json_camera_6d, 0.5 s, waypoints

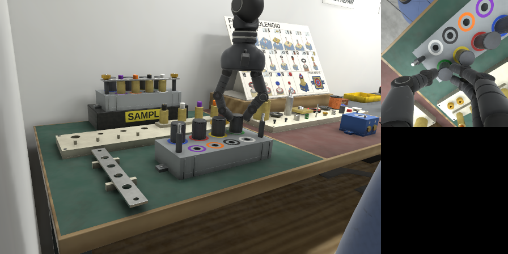R 126 -38 728, -4 96 28, -98 -8 15, 25, tips 0 -25 176, 15 21 177, -15 24 178. Base. Camera 268, 4 -96 -28
{"arm": {"position": [0.126, -0.038, 0.728], "rotation": [-0.172, 0.274, -0.946, -0.984, -0.085, 0.155], "gripper": 0.025, "thumb": [0.000, -0.025, 0.176], "index": [0.015, 0.021, 0.177], "middle": [-0.015, 0.024, 0.178]}, "base": [0.000, 0.000, 0.000]}

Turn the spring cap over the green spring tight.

{"arm": {"position": [0.124, -0.039, 0.729], "rotation": [-0.653, 0.191, -0.733, -0.757, -0.216, 0.617], "gripper": 0.010, "thumb": [0.000, -0.012, 0.172], "index": [0.015, 0.012, 0.174], "middle": [-0.015, 0.012, 0.174]}, "base": [0.000, 0.000, 0.000]}
